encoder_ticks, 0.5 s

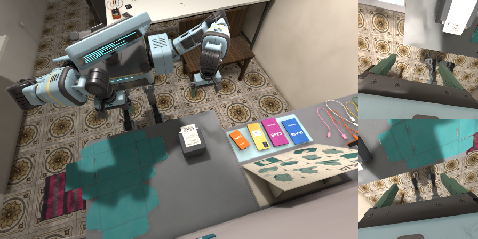R joints 154 12 -86 90 -59 100 -99, 432 0 234, 0 0 -100, 0 -100 0, 110. L joints 30 117 23 112 123 -96 30, 391 410 203, 0 0 -100, 0 -100 0, 110. Torso joints 320. Base. Camera 872 203 862, -48 7 -87, 21 98 -4
3800,2184,1067,3067,1375,3182,925,110,2385,3382,2312,3324,3442,956,2393,110,320,0,0,2048

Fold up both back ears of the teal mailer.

3801,2183,1067,3066,1375,3182,925,110,2386,3380,2311,3324,3441,955,2392,110,320,15,-57,2068
